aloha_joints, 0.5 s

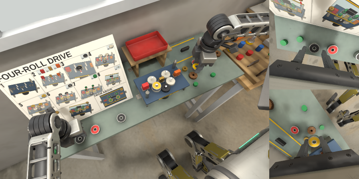R joints 105 41 -93 108 -78 93 9, 413 -150 96, 0 -1 -100, -84 54 0, 37. L joints 97 76 -94 93 92 -93 11, 421 443 44, 0 0 -100, -11 -99 0, 53. Torso joints 323. Camera 211 267 624, 42 -20 -89, -51 -86 -4
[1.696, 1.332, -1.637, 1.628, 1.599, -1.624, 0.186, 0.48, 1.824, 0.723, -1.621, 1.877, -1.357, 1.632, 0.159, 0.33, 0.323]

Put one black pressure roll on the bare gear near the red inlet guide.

[1.695, 1.332, -1.637, 1.628, 1.600, -1.623, 0.186, 0.48, 1.858, 0.373, -1.598, 1.653, -1.298, 1.624, 0.328, 0.00, 0.323]
